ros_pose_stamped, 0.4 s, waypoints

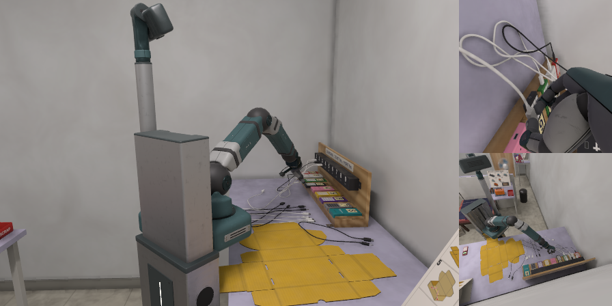R 801 138 86, 42 -37 -83, 66 75 0, 3, tips 18 34 106, 19 58 108, 6 46 62. Base. Camera -574 -739 580, 68 71 -20, 72 -70 -3
pose: {position: {x: 0.8008, y: 0.1377, z: 0.0858}, orientation: {x: 0.341, y: 0.893, z: -0.103, w: 0.277}}
gripper: {position: 0.0026}
thumb: {thumb_x: 0.0182, thumb_y: 0.0343, thumb_z: 0.1056}
index: {index_x: 0.0186, index_y: 0.0582, index_z: 0.1076}
middle: {middle_x: 0.0063, middle_y: 0.0456, middle_z: 0.0624}
base: {forward: 0.0000, left: 0.0000, turn_left: 0.000}

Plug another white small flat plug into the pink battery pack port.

pose: {position: {x: 0.8033, y: 0.1349, z: 0.0658}, orientation: {x: 0.334, y: 0.895, z: -0.111, w: 0.273}}
gripper: {position: 0.0000}
thumb: {thumb_x: 0.0185, thumb_y: 0.0423, thumb_z: 0.1026}
index: {index_x: 0.0204, index_y: 0.0481, index_z: 0.1035}
middle: {middle_x: 0.0063, middle_y: 0.0455, middle_z: 0.0625}
